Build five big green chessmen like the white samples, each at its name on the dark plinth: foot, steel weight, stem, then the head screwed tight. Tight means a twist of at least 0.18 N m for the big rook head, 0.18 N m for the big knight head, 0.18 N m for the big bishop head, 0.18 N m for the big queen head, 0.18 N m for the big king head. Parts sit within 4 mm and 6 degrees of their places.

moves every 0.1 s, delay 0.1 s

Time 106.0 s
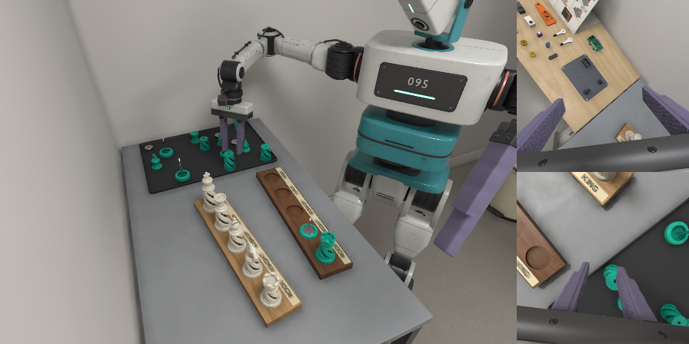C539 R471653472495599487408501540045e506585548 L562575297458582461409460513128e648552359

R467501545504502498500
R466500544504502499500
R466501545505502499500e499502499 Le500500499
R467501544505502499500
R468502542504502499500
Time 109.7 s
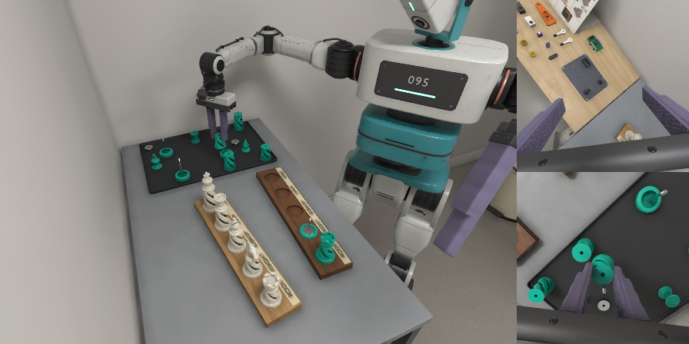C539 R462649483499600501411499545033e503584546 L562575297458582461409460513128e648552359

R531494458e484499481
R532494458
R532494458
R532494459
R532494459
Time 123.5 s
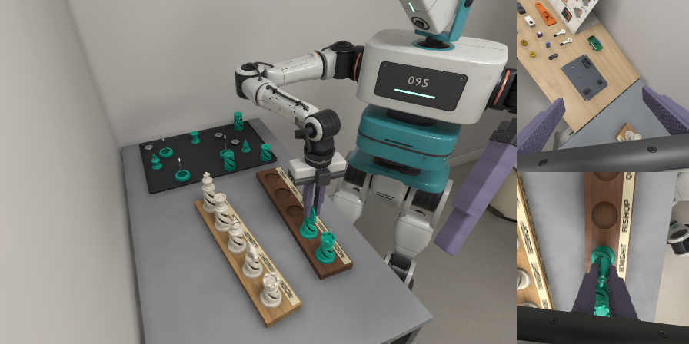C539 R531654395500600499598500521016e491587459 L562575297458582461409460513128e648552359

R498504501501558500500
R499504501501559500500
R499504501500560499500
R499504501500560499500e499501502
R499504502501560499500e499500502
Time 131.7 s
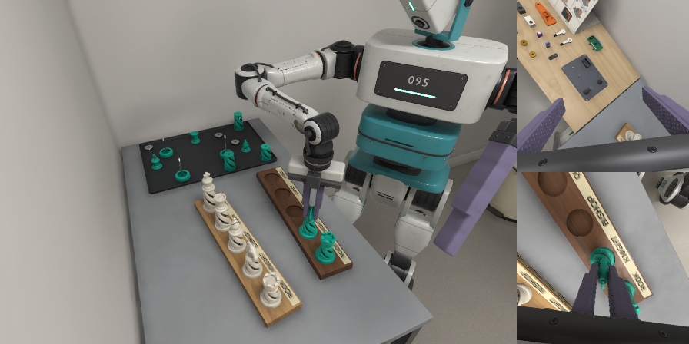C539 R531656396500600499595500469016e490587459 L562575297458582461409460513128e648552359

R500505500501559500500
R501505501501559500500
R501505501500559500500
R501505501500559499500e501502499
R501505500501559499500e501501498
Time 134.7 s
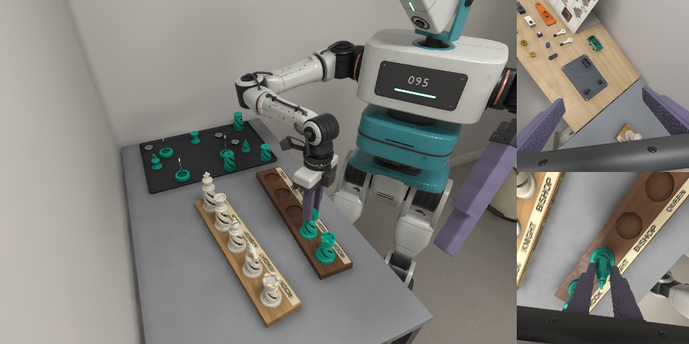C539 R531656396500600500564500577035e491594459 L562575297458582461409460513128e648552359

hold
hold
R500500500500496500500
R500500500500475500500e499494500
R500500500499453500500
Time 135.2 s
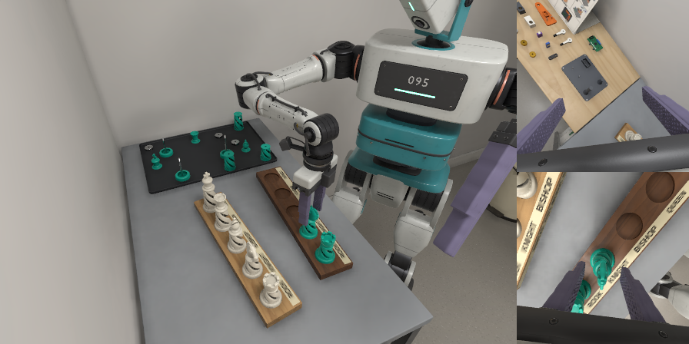C539 R531656396500600500562500578058e491594459 L562575297458582461409460513128e648552359

R500500499499444500500
R500500500500442500500
R501500500500442501500
R500500500500442501500e500495499
R500500500500442500500
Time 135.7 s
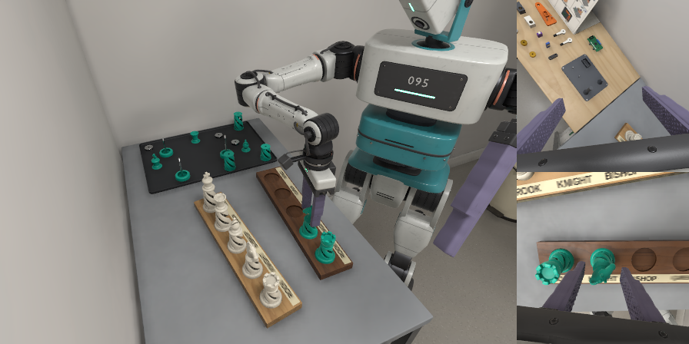C539 R531656396500600500477500597058e491592459 L562575297458582461409460513128e648552359

R500500500500442500500
R500501500500442500500
R500500500500442500500e500495499
R500500500500442500500
R500500500500442501500
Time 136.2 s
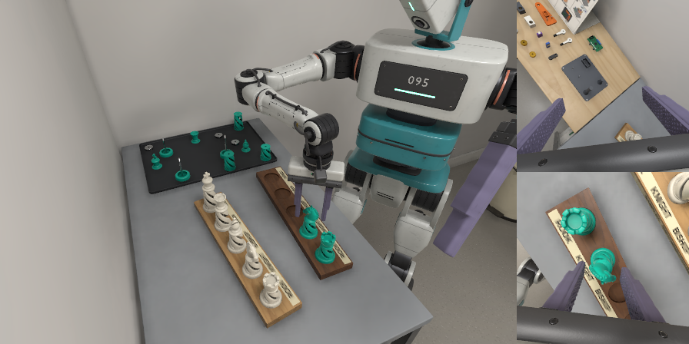C539 R531656396500600500401500512058e491590459 L562575297458582461409460513128e648552359

R500500500500442501500
R500500500500442500500
R500500500500442500500e500494499
R500500500500442501500
R500499500500442500500
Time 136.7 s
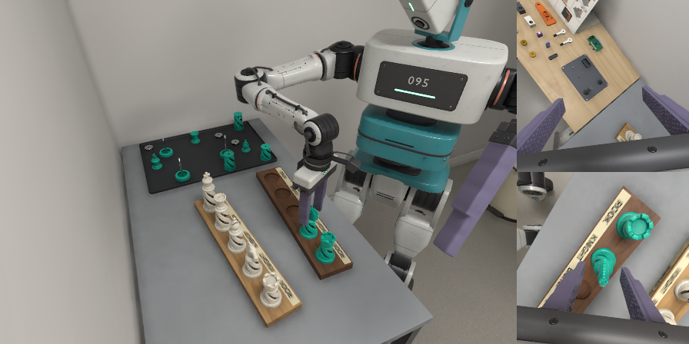C539 R531656396500600500446500416058e491589459 L562575297458582461409460513128e648552359

R500500500500442500500
R500500500500442500500
R500500500500442500500e500497500
R500500500500443500500
R500500500500443500500
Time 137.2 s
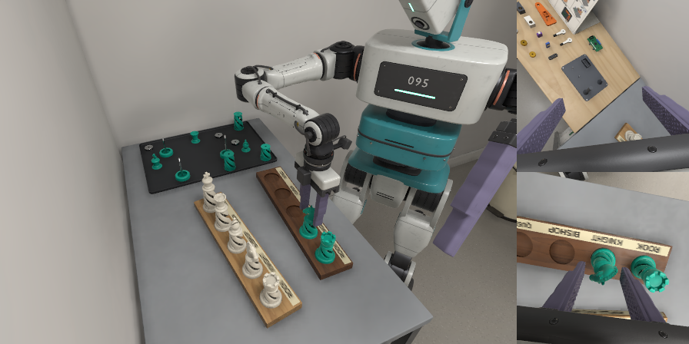C539 R531656396500600500551500414058e491588459 L562575297458582461409460513128e648552359

R500501500500442500500
R500500499500442500500e500495499
R500500500500442500500
R500499500500446500500
R500500500500467500500
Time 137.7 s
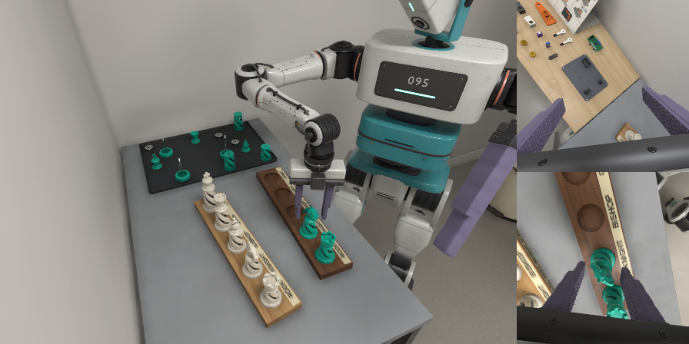C539 R531656396500600500600500507058e491587459 L562575297458582461409460513128e648552359

R500500500500488500500
hold
hold
R500500500500501500460
R500500500500501500460
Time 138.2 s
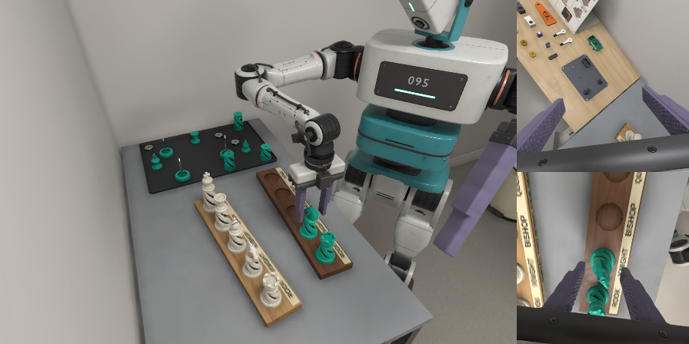C539 R531656396500600500593500537058e491587459 L562575297458582461409460513128e648552359

R500500500500500500460
hold
R500500500500500500460
R500501500500500500473
hold
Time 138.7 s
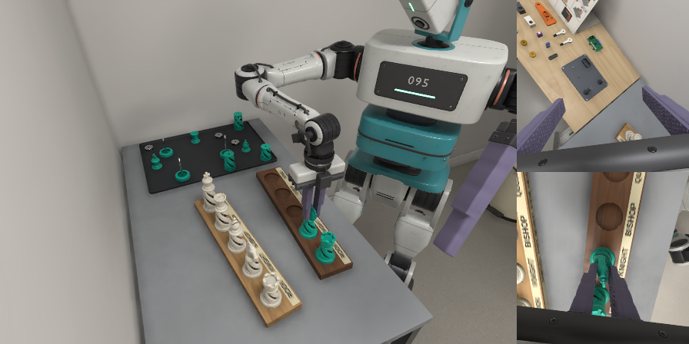C539 R531656396500600500593500537019e491587459 L562575297458582461409460513128e648552359

hold
hold
hold
R499501501500502500500
R498503501500512500500
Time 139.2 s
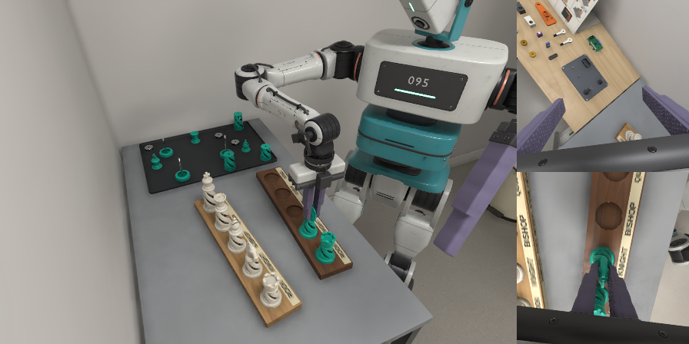C539 R532656396500600500593500537016e491587459 L562575297458582461409460513128e648552359

R499505501500525501500
R499505501501540501500
R499505501501552501500e501501498
R499505502501558500500
R500505502501559500500
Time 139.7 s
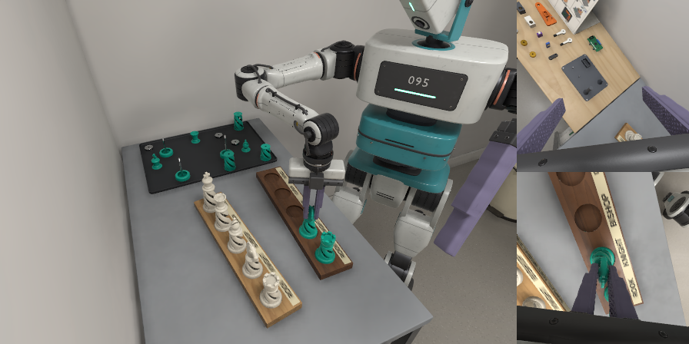C539 R531656395501600499598499480016e490588459 L562575297458582461409460513128e648552359

R500505502501559500500e501501498
R501505502501559500500
R502505502502559500500
R502505501502559499500
R502505501501558499500
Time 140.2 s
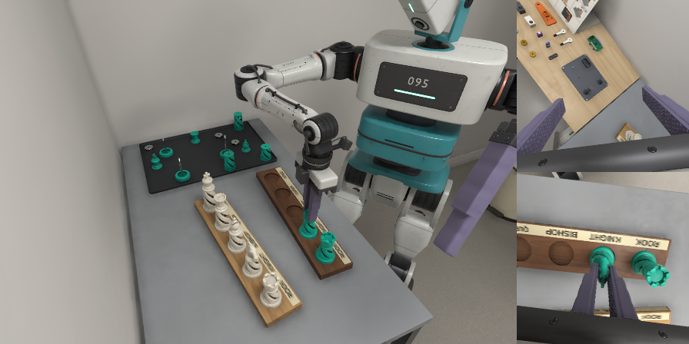C539 R531656396500600499524499403016e490589460 L562575297458582461409460513128e648552359

R502505501501558499500e501503499
R502505500501559499500e501501498
R502505500501559499500
R502505500500559499500
R501505500500559499500
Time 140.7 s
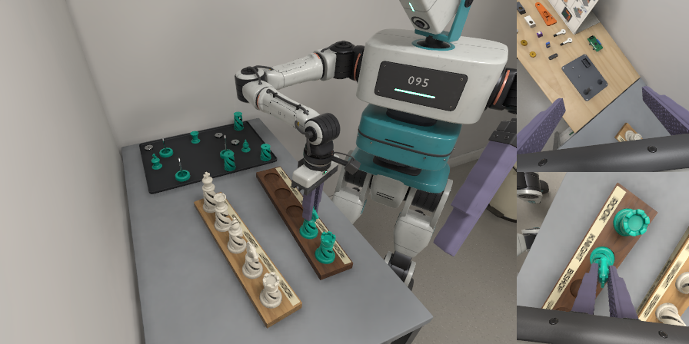C539 R531656396499600500424499435016e491590459 L562575297458582461409460513128e648552359

R500505499500559499500
R500505499499559499500e500503501
R500505499499560499500e499503503
R499505499499560499500e500505502
R499505498499559500500e500504501
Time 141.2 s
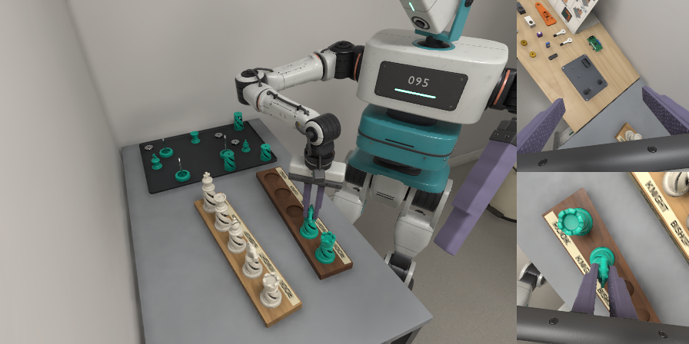C539 R531656396499600501409499540016e491591459 L562575297458582461409460513128e648552359

R498505498499559500500e500504501
R498505499499559500500e499504503
R498505499499560500500
R497505499499560501500
R497505499499557501500
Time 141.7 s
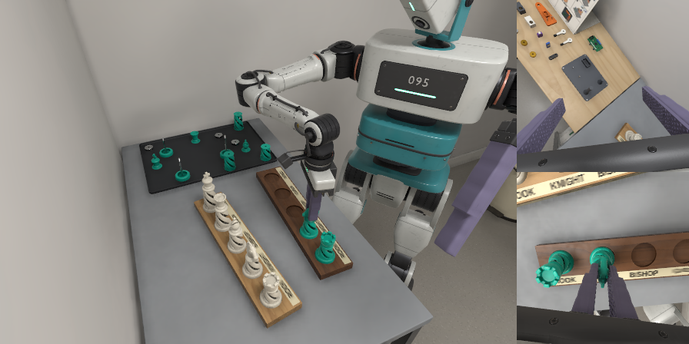C539 R532656396501600501496499600016e491593459 L562575297458582461409460513128e648552359

R498503500500546501500
R498501500500533501500
R498501501500517501500
R498501501500506502500
hold
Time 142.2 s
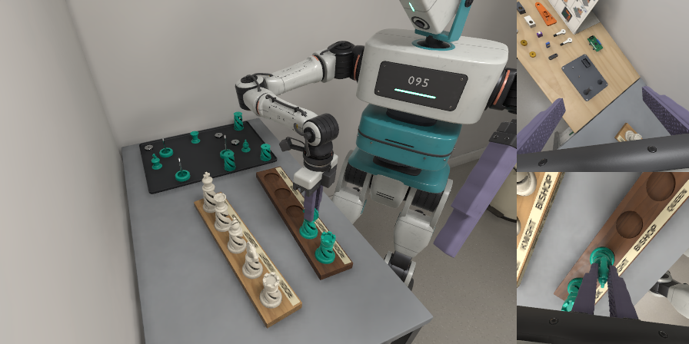C539 R532656396501600500564499577016e491595459 L562575297458582461409460513128e648552359

hold
R497501501500500501540
R497501501500500501540
R498501501500500501540
R498501500501500502540
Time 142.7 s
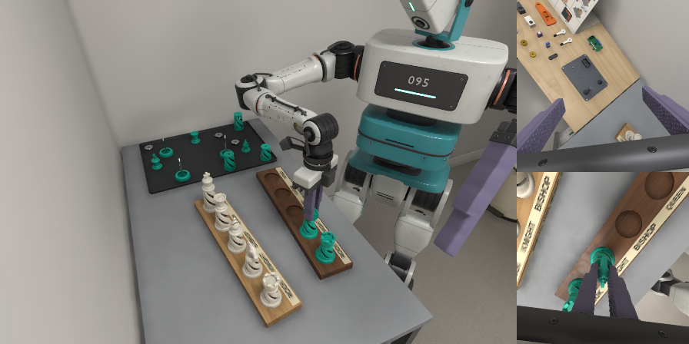C539 R532656396501600499565500576016e491595460 L562575297458582461409460513128e648552359

R500500499500500501521
hold
R500500500500496500500
R500500500500478500500e500496499
R500500500500458500500
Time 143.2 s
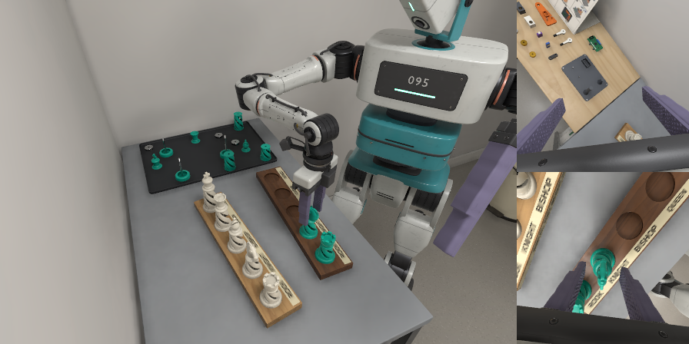C539 R531656396500600500563500578056e491595459 L562575297458582461409460513128e648552359

R500500501500450500500
R500500500500448500500e499494500
R500500500500448500500
R500500500500448501500
R500500500500448501500
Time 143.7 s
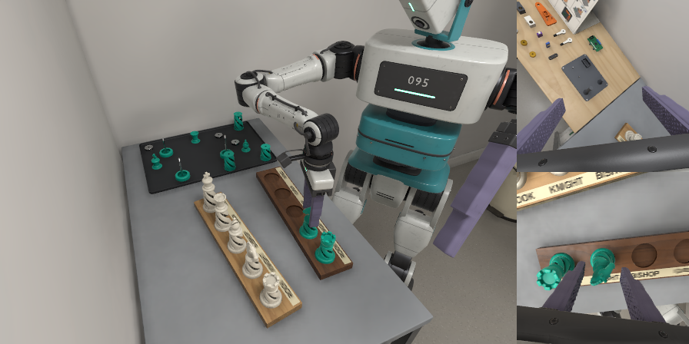C539 R531656396500600500478500597058e491593459 L562575297458582461409460513128e648552359

R500500500500448500500
R500500500500448500500
R500500500500448500500e500495499
R500500500500448500500
R500500500500448500500
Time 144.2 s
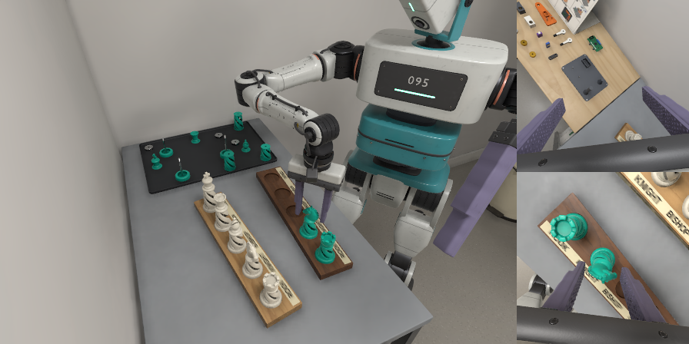C539 R531656396500600500406500534058e491592459 L562575297458582461409460513128e648552359

R500501500500448500500
R500500500500448500500
R500500500500448500500e500495499
R500500500500451501500
R500500500500470501500
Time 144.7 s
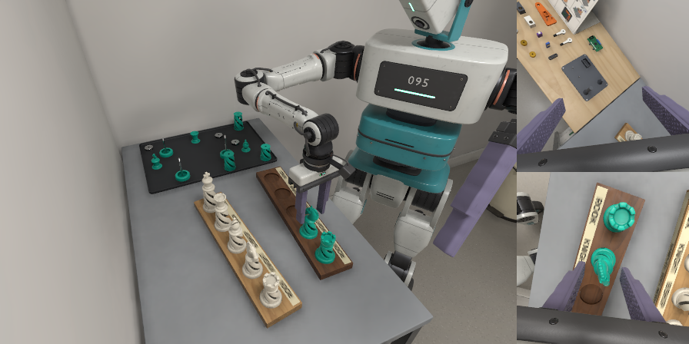C539 R531656396501600500420500439058e491590459 L562575297458582461409460513128e648552359

R500500500500490500500
hold
hold
R500500500500501500460
R500500500500500500460
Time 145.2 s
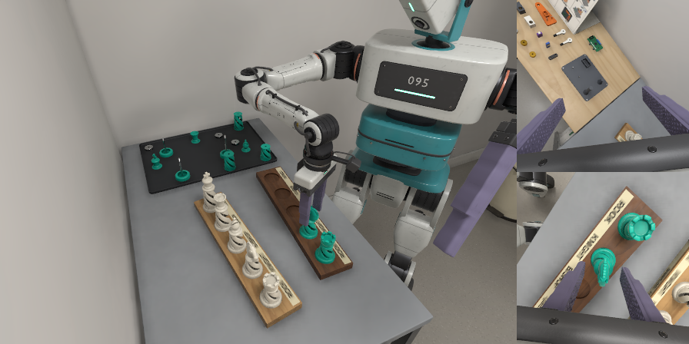C539 R531656396500600500440500420058e491590459 L562575297458582461409460513128e648552359

R500500500500500500460
hold
R500500500500500500460
R500500500500500500471
hold
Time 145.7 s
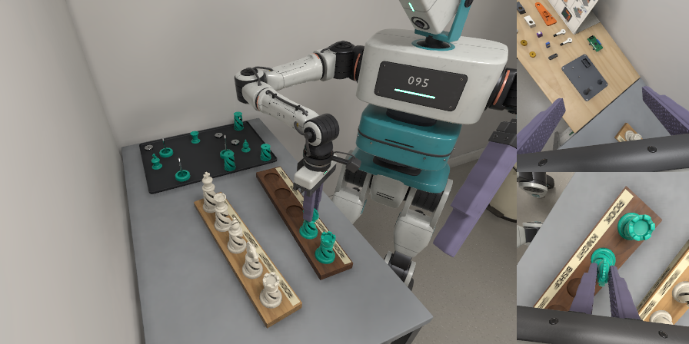C539 R531656396500600500439500421019e491590459 L562575297458582461409460513128e648552359

hold
R500500500500502500500
R500502500500511500500
R500504500500523500500
R500504500500537500500
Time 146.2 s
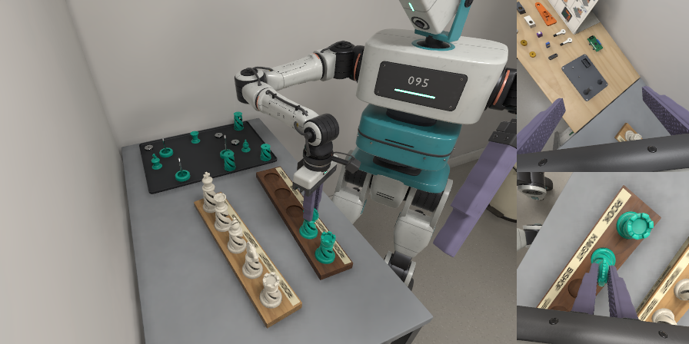C539 R531656396500600500437500423016e491590459 L562575297458582461409460513128e648552359

R500504500500547500500
R500504500500551500500e499501502
R500504500500552500500
R499504500500552500500
R499504501500551500500
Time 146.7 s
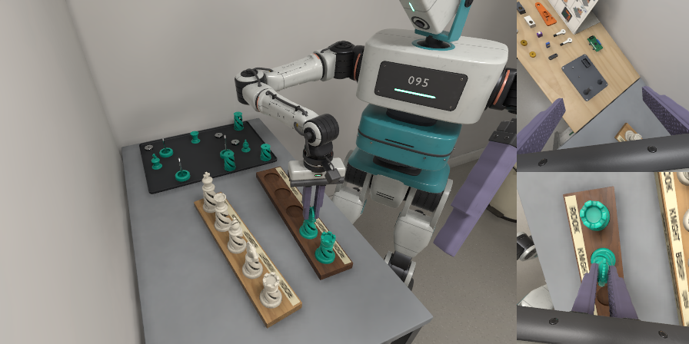C539 R531656396500600500400500500016e491591459 L562575297458582461409460513128e648552359

R499504501500551501500
R499503500501550501500e501500498
R499502500501542500500
R499500501500531500500
R499500501500517501500
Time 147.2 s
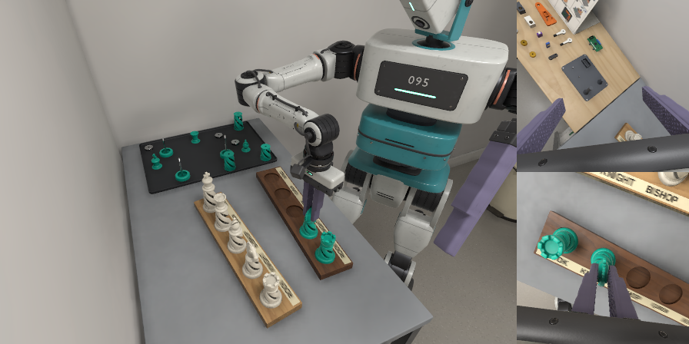C539 R531656396501600500438501579016e491592459 L562575297458582461409460513128e648552359

hold
R500499500500501500500
hold
R500500500
R500504500
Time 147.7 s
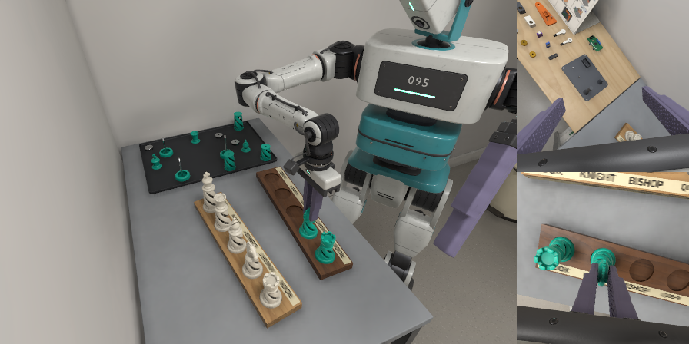C539 R531656396500600499451501587016e491593460 L562575297458582461409460513128e648552359

R500507500
R500509500501503500500
R500511500501508500500
R500511500501518500500
R499511500501528500500
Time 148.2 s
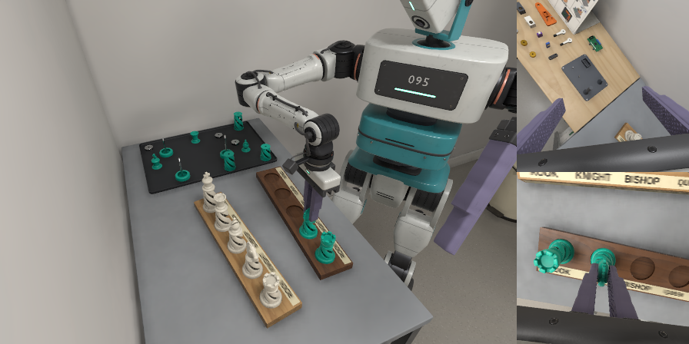C539 R531657396500600499459501591016e491593459 L562575297458582461409460513128e648551359

R499511500500534500500
R498511501501535500500
R498511502501534500500e500504501
R498511502501531500500e500503501
R498511502502523500500
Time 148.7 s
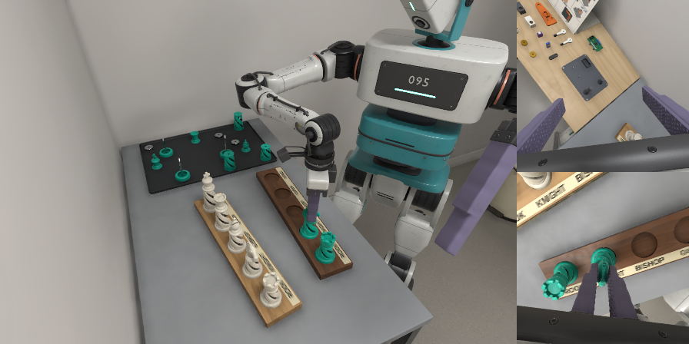C539 R532657395500600498517502599016e491594459 L562575297458582461409460513128e648552359

R498511502502515500500
R498508502502509500500
R498504502
R498502502
R498501502
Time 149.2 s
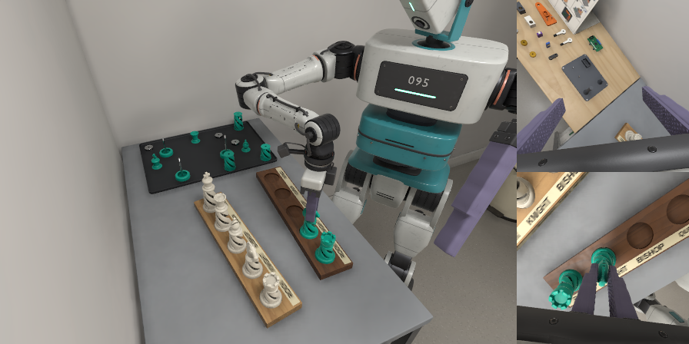C539 R532657395500600499535501594016e491595459 L562575297458582461409460513128e648552359

hold
hold
hold
R499501501501489500500
R499501501501475500500
R500501501501461500500
